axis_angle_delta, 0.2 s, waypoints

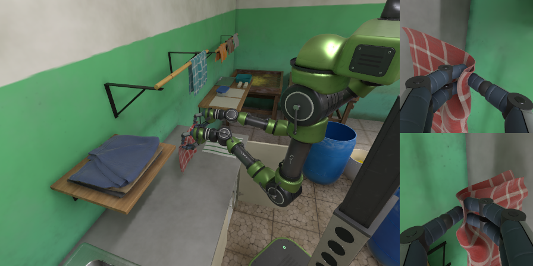R 730 195 1192, 62 47 -63, -50 -38 -78, 0, tips 0 -11 143, 12 5 145, -12 5 145. L 607 356 1191, 63 46 -62, 50 38 78, 0, tips 0 9 142, 12 -7 145, -12 -6 145. Base. Camera -168 761 1838, 69 -46 -56, -58 -81 -5

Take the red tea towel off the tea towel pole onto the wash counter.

right position: 0.5 0.9 -1.4; rotation: -0.55 0.72 0.42 3.6; thumb: 0.0 1.4 -0.7; index: 0.0 -1.2 -0.6; middle: 0.0 -1.3 -0.6
left position: 0.1 0.6 -1.4; rotation: -0.50 0.74 0.46 3.9; thumb: 0.0 -1.3 -0.7; index: 0.0 1.2 -0.6; middle: 0.0 1.3 -0.6
base: 0.0 0.0 0.0
